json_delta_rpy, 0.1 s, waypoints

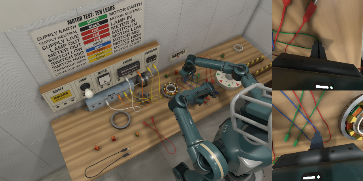R 605 -143 38, -1 -1 -100, 1 100 -1, 0. L 433 -79 14, 19 18 -97, -70 71 0, 3. Base. Camera -38 629 1288, 49 -27 -83, -50 -87 -1

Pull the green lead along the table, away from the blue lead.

{"right": {"position": {"x": 1.8, "y": -2.1, "z": -10.3}, "rotation": {"roll": -0.2, "pitch": -0.6, "yaw": 0.5}}, "left": {"position": {"x": 0.2, "y": 0.0, "z": -0.1}, "rotation": {"roll": 0.0, "pitch": -0.3, "yaw": 0.2}, "grip": 0.00}, "base": {"forward": 0.0, "left": 0.1, "turn_left": 0.0}}
